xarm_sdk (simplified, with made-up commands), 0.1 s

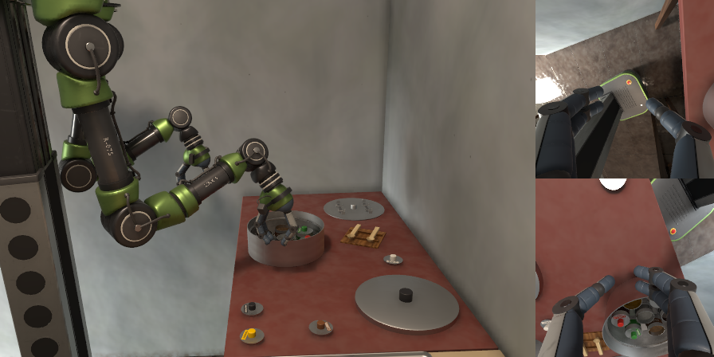R 487 -123 923, -2 4 -100, -77 63 4, 27, tips 0 -23 146, 12 21 146, -12 21 146. L 313 249 964, -14 11 -98, 81 -56 -18, 58, tips 0 38 145, 12 -37 147, -12 -37 147. Base. Camera 196 -1204 1448, 23 92 -30, 97 -26 -3
right.set_servo_cartesian([487.0, -122.5, 922.8, 177.7, 0.7, -129.2])
right.set_gripper_position(179)
right.move_thumb(0.0, -22.5, 145.6)
right.move_index(11.5, 20.8, 146.1)
right.move_middle(-11.5, 21.4, 146.2)
left.set_servo_cartesian([313.1, 249.0, 963.6, -169.8, -0.7, 55.1])
left.set_gripper_position(393)
left.move_thumb(0.0, 38.5, 145.2)
left.move_index(11.5, -37.0, 146.6)
left.move_middle(-11.5, -36.9, 146.6)
base.move(0.0, 0.0, 0.0)

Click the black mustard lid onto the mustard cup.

right.set_servo_cartesian([441.6, -179.2, 922.8, 177.1, -0.3, -135.0])
right.move_thumb(0.0, -21.7, 144.8)
right.move_index(11.5, 20.9, 146.0)
right.move_middle(-11.5, 22.3, 146.1)
left.set_gripper_position(397)
left.move_thumb(0.0, 38.7, 145.2)
left.move_index(11.5, -36.7, 146.7)
left.move_middle(-11.5, -37.3, 146.6)
